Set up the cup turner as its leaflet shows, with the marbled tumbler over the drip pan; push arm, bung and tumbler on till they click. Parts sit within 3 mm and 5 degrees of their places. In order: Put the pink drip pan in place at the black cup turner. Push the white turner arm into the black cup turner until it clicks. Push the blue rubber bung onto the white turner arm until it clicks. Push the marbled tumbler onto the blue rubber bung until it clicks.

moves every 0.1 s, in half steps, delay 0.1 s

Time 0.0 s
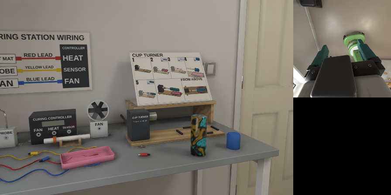C509 R431495321501600500587499550094e431472247

hold
B501498500
B504492500
B509484500
B514477500
B517470499
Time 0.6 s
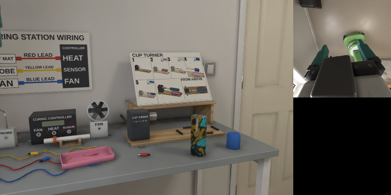C509 R434495326501600500587499550094e433472250

B521462499
B525456500
B528451500
B530447499
B531443499
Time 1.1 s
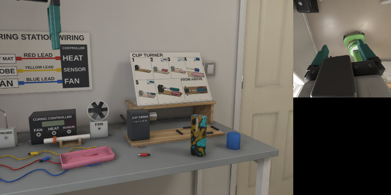C509 R450495352501600500587499550094e449472278

B533441499
B534440499
B534439499
B534440499
B533442499
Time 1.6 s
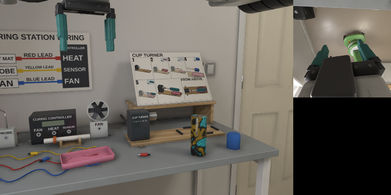C509 R469495384501600500587499549094e469472310

B530446499
B528450500
B525455500
B522461499
B519467499
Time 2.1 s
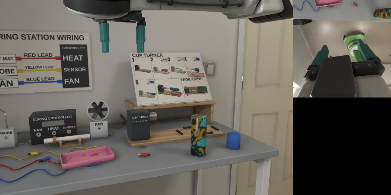C509 R484495408501600500587500549094e482472332

B514475500
B510483500
B505491500
hold
hold
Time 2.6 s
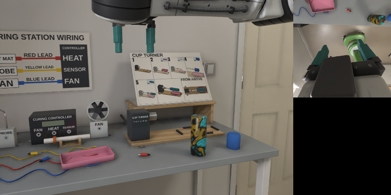C509 R490495418501600500587500549094e489472344

hold
hold
hold
R493510501500506500460
R486526502500516500460e505498489
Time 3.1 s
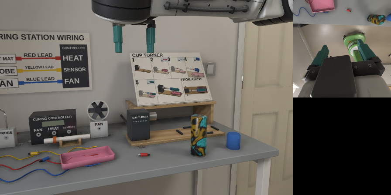C509 R490495418501600500587499549094e489472344

R472548505500530500460e509486480
R457568507500542500500e509484480
R446586509500554500460e507490484
R440596511500560500460e502512495
R437600509501564503462e500534504
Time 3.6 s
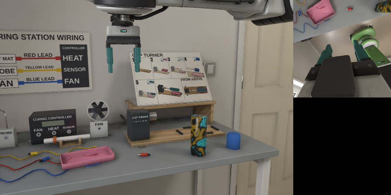C509 R480512420501600499599499515066e490470340

R438604512502564501500e498550514
R438600512502564501500e498544514
R438602512501564503500
R436602511501564503500
R438602512499564502500e498558534
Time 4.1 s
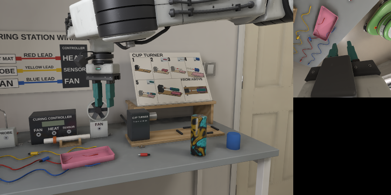C509 R463539423500600500591499458032e490481344

R437602513500564500500e496550538
R440602512502562501500
R442592511501556503500
R450580508501550503500
R464556508501538503500
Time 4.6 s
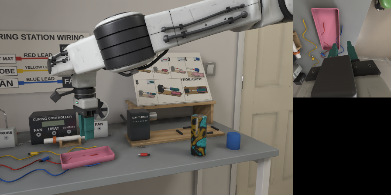C509 R446567425500600500552500415032e488494356

R478536505500524500500
R489516504
hold
R500500500501500503500
hold
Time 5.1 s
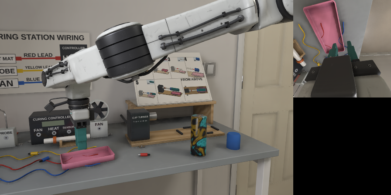C509 R443572426500600500543500410032e488496359

hold
hold
hold
R502498501
hold
R502498501
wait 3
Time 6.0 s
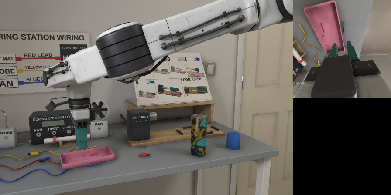C509 R443572426500600500543500410032e488496359

R500508500
R500518500
R502536501
R504548500501500498500
R504552500
R500544500e503516512
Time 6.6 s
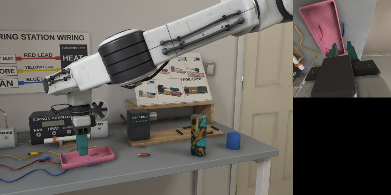C509 R444579426500600500543500410032e489500360

R500534500
R500522500
R502512501
R500502500
hold
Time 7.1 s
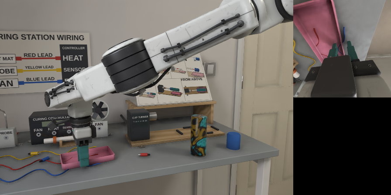C509 R444587426501600500543500410032e490504363

hold
R500500500500500500468
hold
hold
hold
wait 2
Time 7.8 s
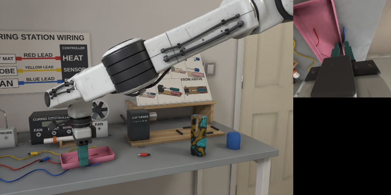C509 R444587426501600500543500410014e490504363

hold
hold
R500490500
R500476500
R500450500
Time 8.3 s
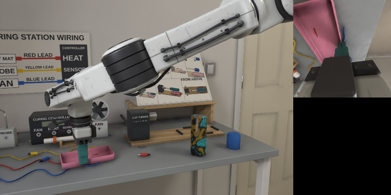C509 R444586426501600500543500410002e490503363

R500422500
R502396501
R504380502e486438476
R516378509500502500500e487436481
R534386522e488440488
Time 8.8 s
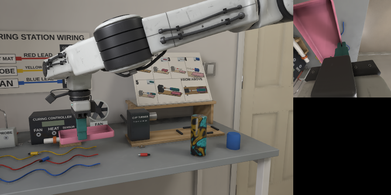C509 R444562427500600500543500410002e488493357

R562410538501502498500e490456498
R585442551501502498500
R601470563501504498500
R609490566500504500500
R610498567500504500500e490504542
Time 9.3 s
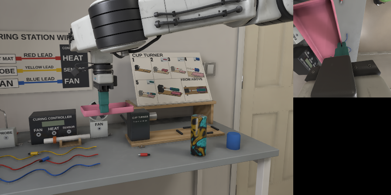C509 R464545439500600501540501408002e485484358

R610500567
R608500568501504498500
R610500569
R609498566500504500500e494508578
R609498566e497506586
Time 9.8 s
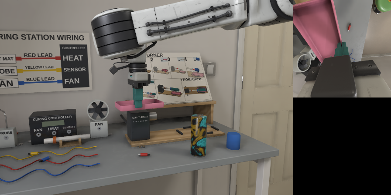C509 R493545457500600500538500407002e483487372

R609500566501504498500e502508593
R610500567e508512595
R610500567501504498500e513508602
R609498566
R609502566500504500500
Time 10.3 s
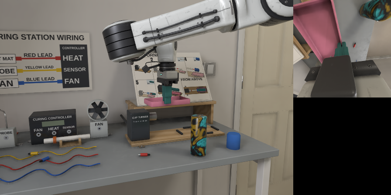C509 R524545476500600500534500406002e485489403

R609510566
R605526564502504501500
R596546560503504499500e551524591
R585570551503504499500
R567592541502504501500
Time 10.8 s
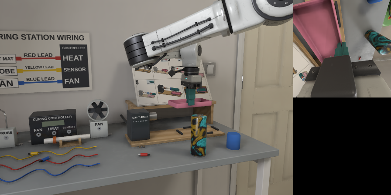C509 R548553491500600500531500405002e495493425

R546602529
R527604519501502498500
R512586508501502498500
R504560502e512524499
R500532500
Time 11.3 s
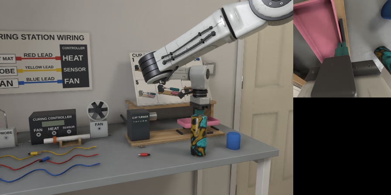C509 R558577496500600499529499404002e506506433

R498514499
hold
hold
hold
R500500500502500501500
R498506499505500502500
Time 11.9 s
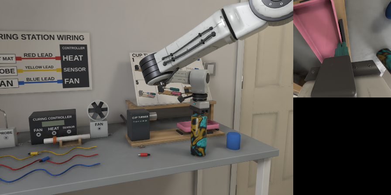C509 R558580496500600500529500404002e506508433

R498510499505500502500
R498510499505500502500
R498510499
R499510497
R500510500502500501500
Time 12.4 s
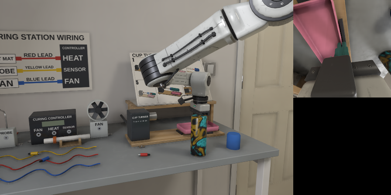C509 R557583496498600504529504404002e506509431

R502510501
R502510501
R500498500
hold
hold
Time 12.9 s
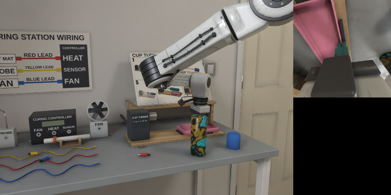C509 R557584496498600504529505405002e506510431

R500498500
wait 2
R502494501
R502488501
R500486500
R500488500
R500492500
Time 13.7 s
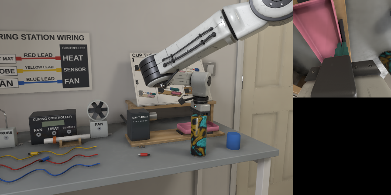C509 R557582496498600504529505405002e506509431

hold
hold
R500498500
hold
hold
R499498497
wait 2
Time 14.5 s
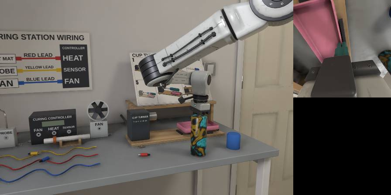C509 R557581496498600504529505405002e506509431

hold
R500502500
R500506500
R500508500
R500510500
R501510498
R503512499
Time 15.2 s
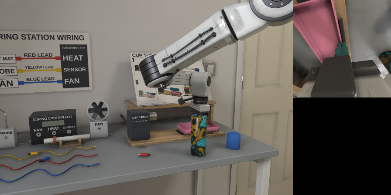C509 R557583496498600504529505405002e506509431

R502510501
R500512500500498500500
R500498500500500500500
hold
hold
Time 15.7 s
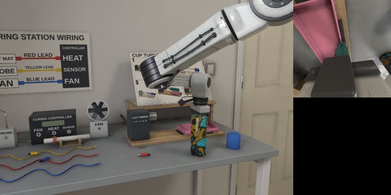C509 R557584496499600504529504404002e506510431

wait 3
R500494500
R500488500
R500486500
R500486500
hold
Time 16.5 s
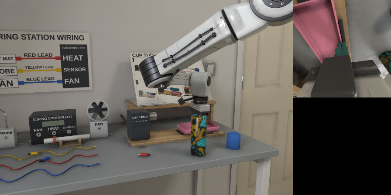C509 R557582496499600504529505404002e506510431

hold
hold
hold
R500502500500498500500
R500506500
R500510500
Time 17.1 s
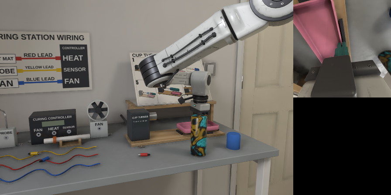C509 R557582496499600504530504405002e506510431

R501510498
R501510498
R500510500
R499512502
R500498500
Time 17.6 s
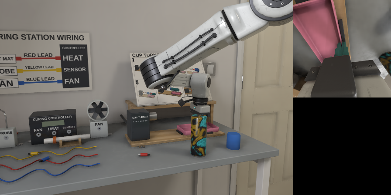C509 R557584496499600504530504405002e507511431

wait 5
R500500500500500500540
R500500500500500500540
R500500500500500500540
R500500500500500500540
R500500500500500500540
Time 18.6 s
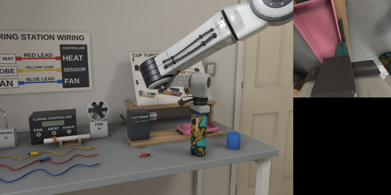C509 R557584496499600504530504405002e507511431

R500500500502500501540
hold
R500498500
hold
hold
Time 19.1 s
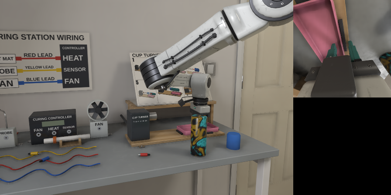C509 R557584496498600504530505405047e506511431

R500496500
R500482500
R501462498
R499430497500494500500
R493404497504484500500
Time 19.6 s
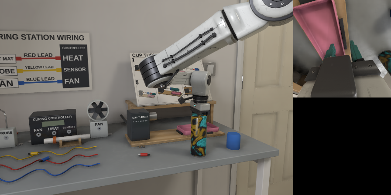C509 R557579496498600505531505405047e505508431

R479386497512468499500e465456485
R469382497517452497500e463458475
R459382499520442496500e465466467
R448392499521438496500e468470464
R432412496522436499500
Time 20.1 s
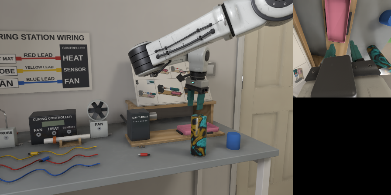C509 R551552496497599515559514421047e497499426

R413436494522436499500
R392462491521436496500
R376482488521436496500
R371494484521438496500e479516414
R372496482522438499500e485512421
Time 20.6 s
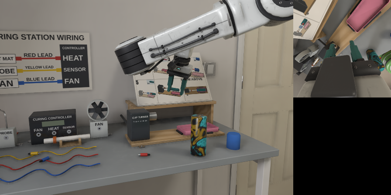C509 R523537493484594531594523477047e489499404

R370496481522438499500
R369498483522438499500
R368498482521438498500
R370498481521440498500e504516458
R370496481522440499500e502512466
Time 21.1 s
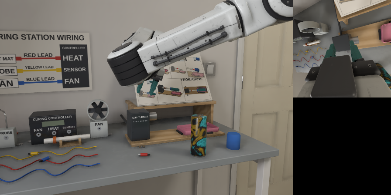C509 R492536489469588535593521530047e488503391

R368496481522438499500e503512477
R368496481523438497500e505512489
R371498480523438497500e503508497
R376510479522438499500e506510507
R384524481522436499500e508516517
